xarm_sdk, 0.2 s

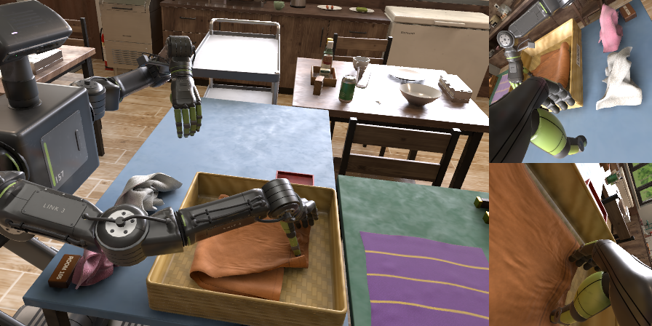R 675 -8 29, 34 2 -94, 4 100 3, 83, tips 15 -2 125, 21 95 126, 4 96 126, -13 96 122, -27 97 106. L 315 219 169, 0 1 -100, -41 91 1, 52, tips 15 -14 124, 21 -80 125, 4 -80 125, -12 -81 122, -28 -83 109. Base. Camera 625 -737 667, -11 85 -52, 99 16 5
right.set_servo_cartesian([674.6, -8.2, 29.4, 178.0, 19.9, 176.9])
right.set_gripper_position(730)
right.move_thumb(14.8, -2.0, 124.7)
right.move_index(21.3, 95.4, 125.6)
right.move_middle(3.8, 95.6, 125.5)
right.move_ring(-12.7, 96.3, 121.6)
right.move_little(-27.4, 96.7, 106.2)
left.set_servo_cartesian([315.1, 219.0, 169.4, 179.7, 0.2, -156.0])
left.set_gripper_position(457)
left.move_thumb(14.9, -13.7, 124.1)
left.move_index(21.1, -80.1, 125.5)
left.move_middle(4.3, -80.5, 125.2)
left.move_ring(-12.2, -81.3, 121.7)
left.move_little(-27.6, -83.0, 109.2)
base.move(0.0, 0.0, 0.0)

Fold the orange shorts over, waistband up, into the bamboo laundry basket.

right.set_servo_cartesian([675.8, -8.8, 26.2, 177.9, 19.9, 176.9])
right.set_gripper_position(729)
right.move_thumb(14.9, -1.9, 124.7)
right.move_index(21.3, 95.5, 125.6)
right.move_middle(3.9, 95.1, 125.5)
right.move_ring(-12.6, 95.7, 121.6)
right.move_little(-27.8, 96.2, 106.4)
left.set_servo_cartesian([314.9, 219.0, 169.4, 179.7, 0.2, -155.9])
left.set_gripper_position(456)
left.move_thumb(15.0, -13.4, 124.0)
left.move_index(21.1, -79.9, 125.0)
left.move_middle(4.4, -80.3, 125.2)
left.move_ring(-12.2, -81.6, 121.6)
left.move_little(-27.9, -83.3, 109.0)
